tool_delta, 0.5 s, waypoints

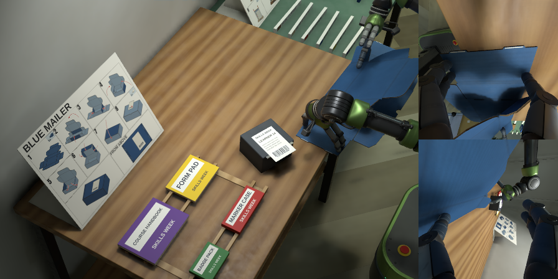R 491 1321 1480, -40 33 -85, -8 -94 -32, 126, tips 0 -77 143, 12 67 147, -12 67 147. L 346 1426 1228, 22 96 16, -69 4 72, 121, tips 0 70 145, 12 -70 146, -12 -67 147. Base. Camera 1444, 0 76 65, 100 0 0

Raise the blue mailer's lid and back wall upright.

R492512443452491497500t500499499i500501499m500501499 L504499516499500498485t500493502i500532505m500500500 B500500500
